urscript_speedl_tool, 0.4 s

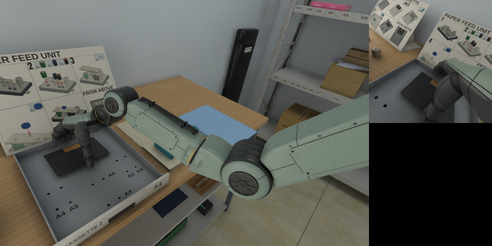R -291 466 486, -22 96 -16, -82 -9 56, 115, tips 9 -11 147, 27 139 141, 6 138 148, -17 137 142. Camera 507, 6 55 84, 99 -12 0

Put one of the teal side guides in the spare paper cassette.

speedl(in_tool([0.009, 0.033, -0.007, -0.15, -0.01, -0.04]), a=5)
rq_move(0)
set_thumb([0.000, 0.000, 0.000])
set_index([0.000, 0.000, 0.000])
set_middle([0.000, 0.000, 0.000])
set_ring([0.000, 0.000, 0.000])
